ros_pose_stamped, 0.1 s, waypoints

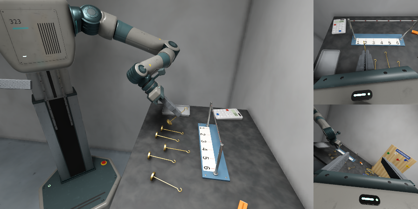R 549 -86 390, 46 88 -7, 83 -40 40, 128. L 521 457 119, 44 55 -71, 83 -56 8, 2. Camera 1058 -3 541, -74 47 -47, 54 84 0
right_pose: {position: {x: 0.5491, y: -0.0864, z: 0.3895}, orientation: {x: -0.537, y: -0.499, z: -0.642, w: 0.227}}
right_gripper: {position: 0.1280}
left_pose: {position: {x: 0.5205, y: 0.4567, z: 0.1187}, orientation: {x: -0.809, y: -0.448, z: -0.352, w: 0.144}}
left_gripper: {position: 0.0018}

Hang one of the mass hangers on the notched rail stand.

right_pose: {position: {x: 0.5492, y: -0.0860, z: 0.3891}, orientation: {x: -0.536, y: -0.498, z: -0.642, w: 0.227}}
left_pose: {position: {x: 0.5759, y: 0.4581, z: 0.1167}, orientation: {x: -0.778, y: -0.405, z: -0.444, w: 0.180}}
left_gripper: {position: 0.0001}
